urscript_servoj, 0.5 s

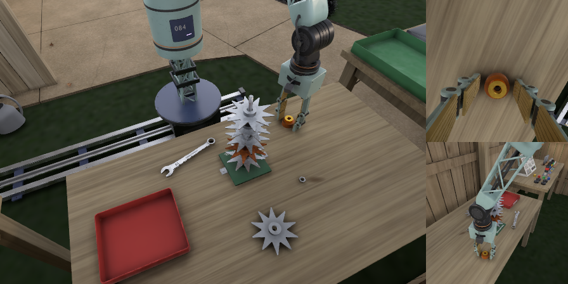R joints -12 59 92 0 29 -94, 857 180 27, 0 0 -100, -96 -28 0, 67. Torso joints 164. Camera 1362 -327 741, -58 21 -79, 39 92 -4
servoj([-0.2132, 1.0213, 1.6097, 0.0074, 0.5114, -1.6451])
rq_move(158)
set_torso([0.164])

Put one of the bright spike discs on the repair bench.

servoj([-0.2102, 0.9840, 1.6149, 0.0074, 0.5427, -1.6479])
rq_move(171)
